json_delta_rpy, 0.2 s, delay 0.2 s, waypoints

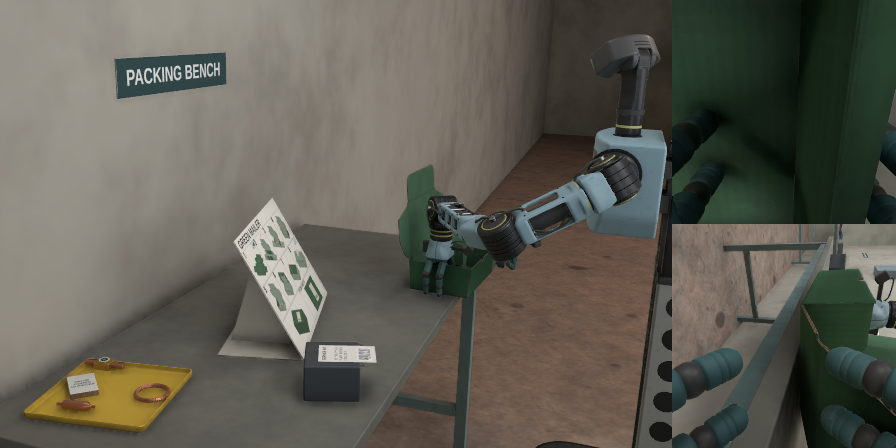R 376 -289 793, 17 96 -24, 5 24 97, 41, tips 19 -28 113, 19 29 113, -19 29 113, -19 -28 113. L 493 64 798, 0 1 -100, 9 100 1, 77, tips 19 47 131, 19 -46 132, -19 -47 132, -19 47 131. Base. Camera 65 2002 1493, 34 -90 -26, -93 -36 2

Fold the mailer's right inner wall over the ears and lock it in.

{"right": {"position": {"x": 23.0, "y": 51.7, "z": 50.0}, "rotation": {"roll": -3.4, "pitch": 0.7, "yaw": 7.0}, "thumb": {"thumb_x": 0.0, "thumb_y": -0.1, "thumb_z": 0.0}, "index": {"index_x": 0.0, "index_y": 0.3, "index_z": -0.1}, "middle": {"middle_x": 0.0, "middle_y": 0.5, "middle_z": 0.2}, "ring": {"ring_x": 0.0, "ring_y": -0.2, "ring_z": 0.3}}, "left": {"position": {"x": -1.9, "y": -0.3, "z": -9.8}, "rotation": {"roll": 2.0, "pitch": -0.2, "yaw": 0.0}, "grip": 0.73, "thumb": {"thumb_x": 0.0, "thumb_y": -0.1, "thumb_z": 0.0}, "index": {"index_x": 0.0, "index_y": -5.0, "index_z": 0.0}, "middle": {"middle_x": 0.0, "middle_y": -0.9, "middle_z": 0.0}, "ring": {"ring_x": 0.0, "ring_y": -0.1, "ring_z": 0.1}}, "base": {"forward": 0.5, "left": 0.0, "turn_left": 0.0}}
